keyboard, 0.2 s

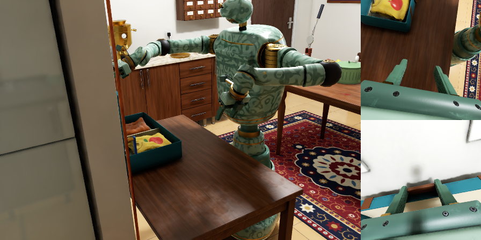R -367 353 1378, -82 34 -45, -48 0 88, 60. L 159 482 1181, -30 86 41, 88 8 46, 60. Base. Camera 1520, -2 38 92, 100 5 0

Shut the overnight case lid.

R> d2 w1 x6
